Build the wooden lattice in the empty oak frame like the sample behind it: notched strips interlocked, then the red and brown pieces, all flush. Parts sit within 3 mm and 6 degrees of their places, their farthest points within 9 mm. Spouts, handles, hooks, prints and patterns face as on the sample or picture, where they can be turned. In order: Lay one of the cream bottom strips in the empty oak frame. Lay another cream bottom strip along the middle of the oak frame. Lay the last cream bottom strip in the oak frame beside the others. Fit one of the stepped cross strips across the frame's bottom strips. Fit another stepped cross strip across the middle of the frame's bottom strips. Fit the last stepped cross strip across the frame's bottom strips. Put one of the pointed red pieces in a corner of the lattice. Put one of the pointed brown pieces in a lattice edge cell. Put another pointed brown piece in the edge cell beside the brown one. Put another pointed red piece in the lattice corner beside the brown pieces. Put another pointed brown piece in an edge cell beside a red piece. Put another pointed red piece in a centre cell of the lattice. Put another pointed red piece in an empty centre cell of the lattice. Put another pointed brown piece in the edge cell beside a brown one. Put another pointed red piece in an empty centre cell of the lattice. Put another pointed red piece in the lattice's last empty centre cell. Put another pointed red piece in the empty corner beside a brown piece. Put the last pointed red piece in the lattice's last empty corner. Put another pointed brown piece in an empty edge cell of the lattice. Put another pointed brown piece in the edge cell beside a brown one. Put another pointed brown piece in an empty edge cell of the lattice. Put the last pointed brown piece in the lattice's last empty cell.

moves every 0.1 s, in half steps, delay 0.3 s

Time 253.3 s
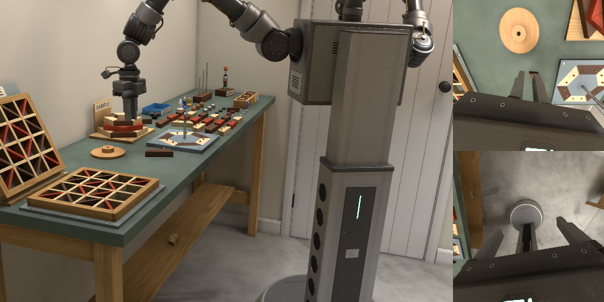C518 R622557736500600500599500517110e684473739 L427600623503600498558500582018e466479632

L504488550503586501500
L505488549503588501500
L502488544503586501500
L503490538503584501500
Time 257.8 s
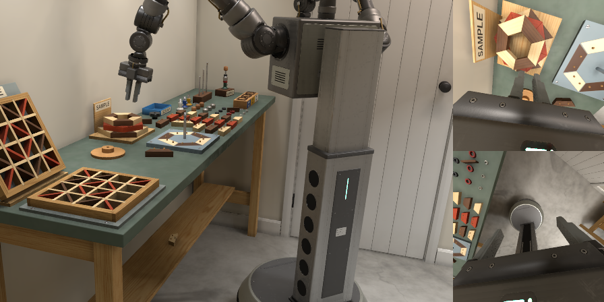C518 R586557772500600500591500543110e645473791 L418594672481598505595520476018e462471658

L489498612504500517500e468536528
L488498610506500517500e473532551
L489496612506500517500e476528563
L491498611505502518500e478532566
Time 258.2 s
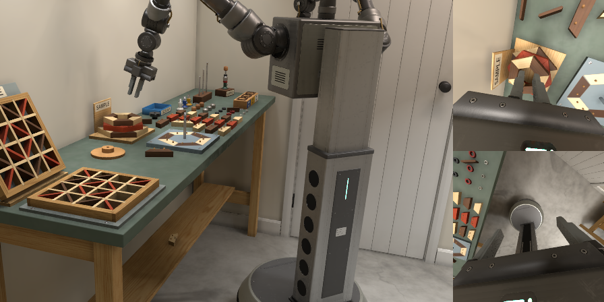C518 R586557772500600500591500543110e645473791 L416594695469595508592532476018e457477656

L491504608506502520500e479538571
L494526590505500516500e478548569
L493548566504500509500
L491570534
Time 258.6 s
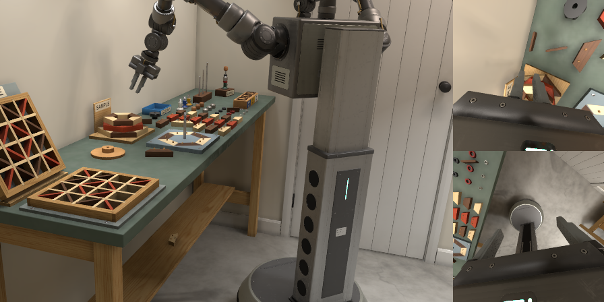C518 R586557772500600500591500543110e645473791 L413593717457590511587544477018e452483668

L488582515
L478586507
L467576507
L470556505
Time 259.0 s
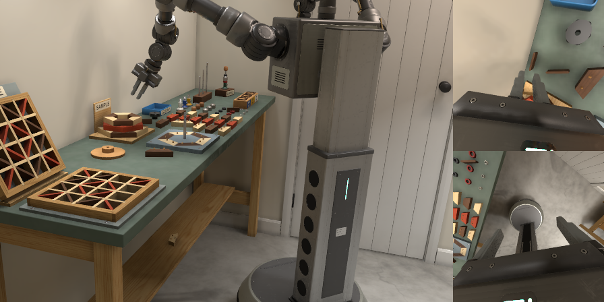C518 R586557772500600500591500543110e645473791 L411604729452587512584550478018e448493682

L482534505
L492516503
hold
hold
